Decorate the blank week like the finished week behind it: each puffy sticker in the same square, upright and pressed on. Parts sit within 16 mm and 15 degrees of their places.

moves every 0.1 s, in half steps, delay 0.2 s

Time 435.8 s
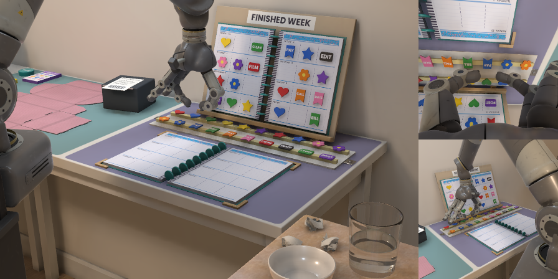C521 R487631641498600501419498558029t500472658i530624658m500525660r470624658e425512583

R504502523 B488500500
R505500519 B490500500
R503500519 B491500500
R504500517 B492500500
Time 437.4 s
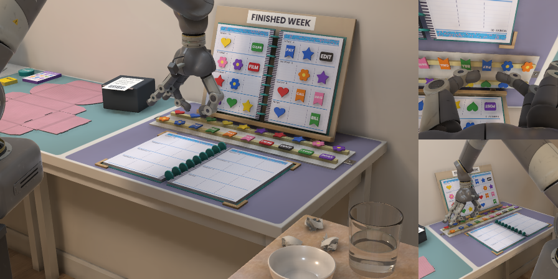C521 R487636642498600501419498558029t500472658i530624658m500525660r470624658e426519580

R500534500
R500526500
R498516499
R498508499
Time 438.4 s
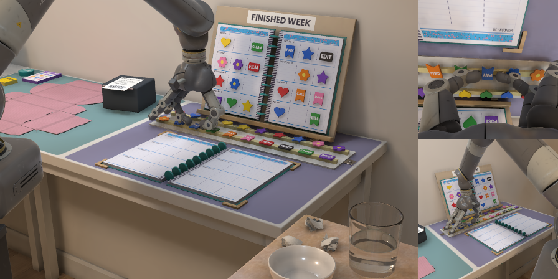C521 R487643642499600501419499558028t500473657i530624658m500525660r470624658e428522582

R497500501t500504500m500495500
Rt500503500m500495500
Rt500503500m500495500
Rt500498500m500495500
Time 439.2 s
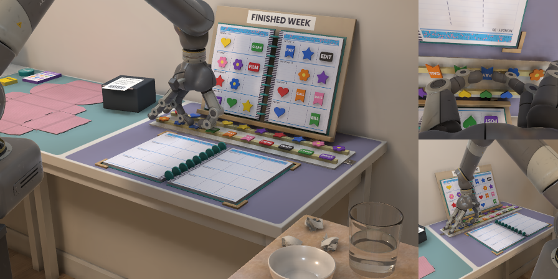C521 R487643642498600501419498558017t500476658i530624658m500516660r470624658e428522582

R500492500i500499501r500498501
R501482498i500501499
R503470493i500499500r500499500
R509462482m500497499r500495504
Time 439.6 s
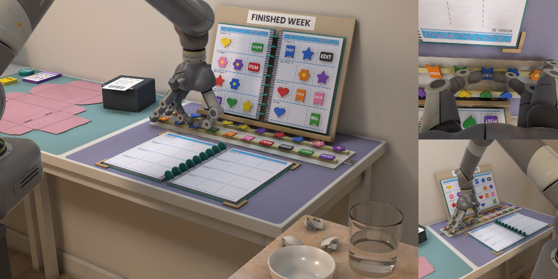C521 R487642642498600501419498558016t500477658i530618663m500517660r470617664e428521582

R519464456501500503500i500497502r500494504
R532472429504500506500i500494504
R539486410505500509500
R542496403505500509500
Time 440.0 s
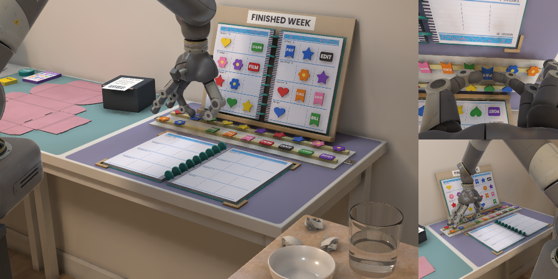C521 R490635635497600502419497558016t500477658i530615664m500517660r470612667e429515574

R543500401505500509500
R545502402505502509500
R545504402505502509500e529498460
R541510406503500508500
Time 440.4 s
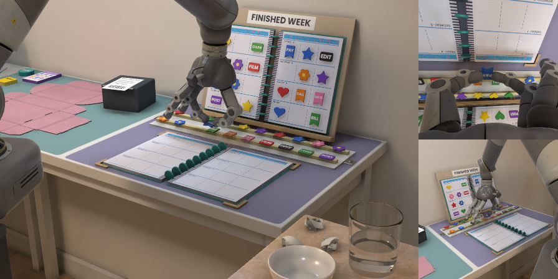C521 R499634613491599507419489558016t500477658i530611668m500517660r470610667e436512563

R531526426502500505500
R522540450503500503500
R512538475
R504528491
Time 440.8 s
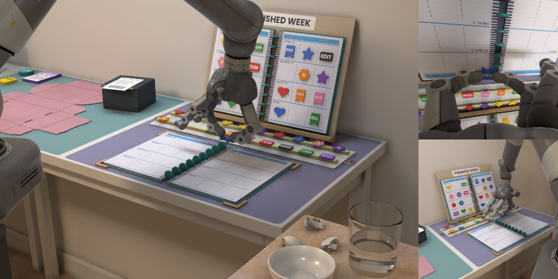C521 R508639594486598510420482557016t500477658i530611668m500517660r470610667e443514557

hold
R500504500
R500500500
hold
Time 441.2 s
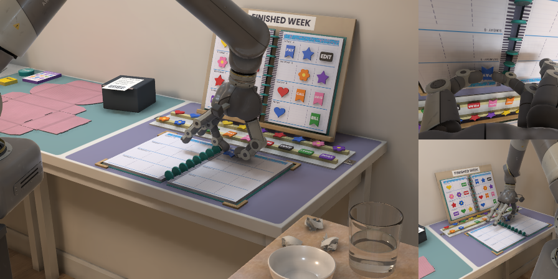C521 R509643593486598510420482558016t500477658i530610668m500517660r470610667e444516557

Rm500498499
R500504500t500501500m500499500
R500506500t500499500m500501500
Rt500497500m500502500
Rt500496500m500504500
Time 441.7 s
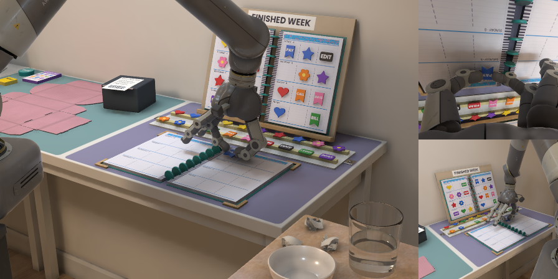C521 R509643593486598510420483558016t500477658i530610668m500517660r470610667e445516557

Rt500495500i500506496m500508500r500506496
R500500500498500499500t500497500i500510493r500510493
R500492500494500493500i500511492r500511492
R503486497490500487500i500508493r500508493
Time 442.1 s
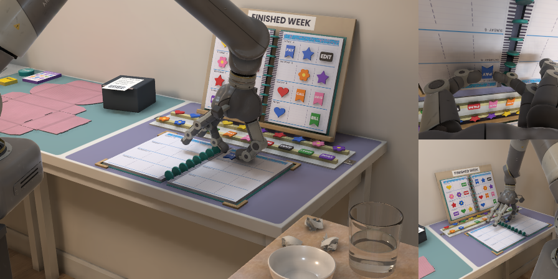C521 R509644593486598510420483558025t500473658i530613666m500522660r470613666e445516557

R514492486489500483500i500505496r500505496
R526504478489500483500i500503497r500503497
R519518484493500491500i500502498r500502498
R506526496
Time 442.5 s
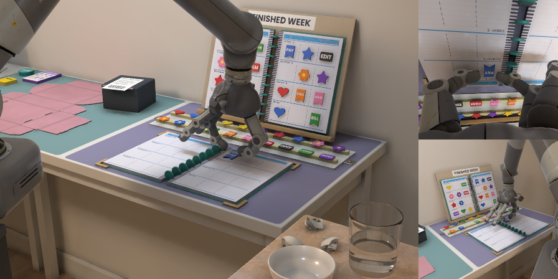C521 R511642591496600504419495558030t500472657i530624658m500525660r470623658e440514560

R500518500498500499500
Ri500503497
Ri500503497m500501503
Ri500503497m500501504
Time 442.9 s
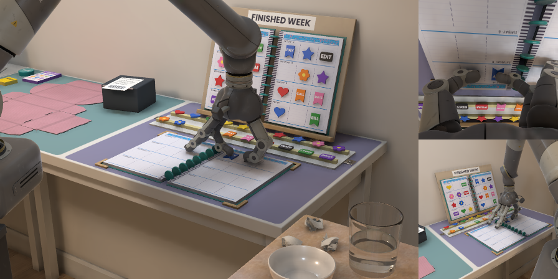C521 R513645590498600501419498559029t500472657i530619662m500524657r470624657e441515561

R503506499t500496500i500503497m500506504
R504488500t500495501i500503497m500508505
R512468503501500498500i500503497m500509505
R530454512503500497500t500498500m500504501
R551452518504500495500i500505496m500499499
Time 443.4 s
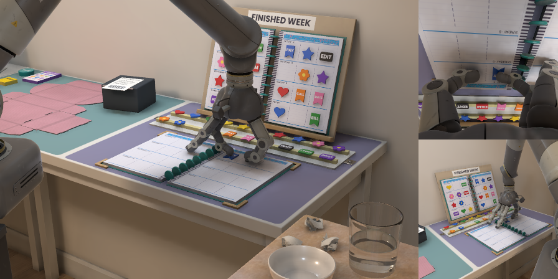C521 R514642590499600501419498558039t500469658i530616664m500531662r470624657e440514560

R572470524506500496500i500506495m500498498
R584490527509500495500
R586500527509500495500i500505496m500499499
R586500527509500493500i500505496
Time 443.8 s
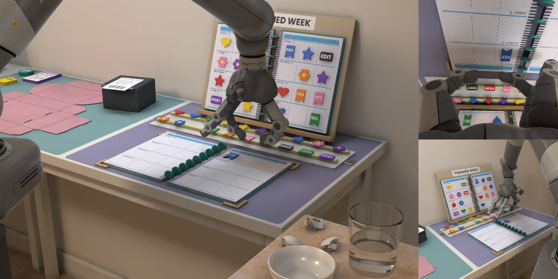C521 R526635594501600505419498558039t500468657i530618663m500531661r470624657e446519560

R586500527509500493500i500505496
R586502527507502492500i500503497
R583506528507500492500
R576510525507500494500i500502498
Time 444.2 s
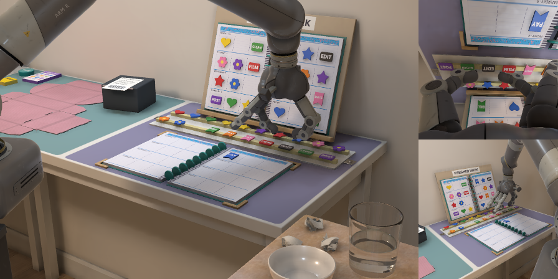C521 R545635601505599511419498559039t500468658i530623659m500530660r470624657e457532561

R557520518506500496500
R536528512
R517522507
R506512502
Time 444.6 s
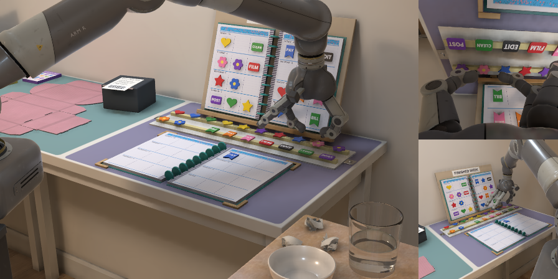C521 R560638606508599515419498559039t500468658i530624657m500530660r470624657e466546562

hold
R498500499
hold
hold
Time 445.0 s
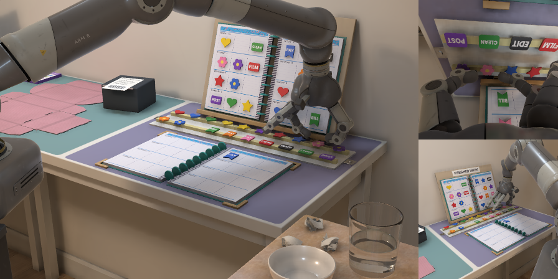C521 R561640606508598515419498558039t500468658i530625657m500530660r470624657e466547562

R500510500t500504500m500496500
R500520500t500505500m500495500
R500516500m500495500
Rt500504500m500495500
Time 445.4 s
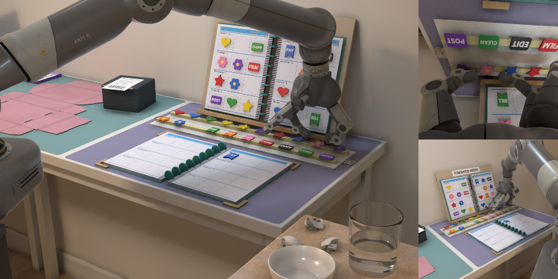C521 R561642606508598515419498558036t500469658i530625657m500529660r470624657e467548562

Rm500495500
Rt500502500m500495500
Rt500498500m500495500
Rt500497500m500495500
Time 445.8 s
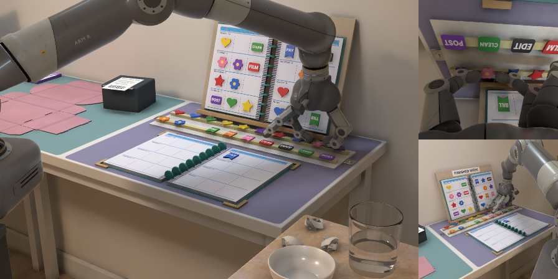C521 R561643606509598515419498558026t500473658i530625657m500523660r470624657e467548562

Rt500500499m500499500
Rt500502499i500496503m500498498r500498502
R501492498i500493506r500496503
R500484500t500503500i500493506m500497499r500495504
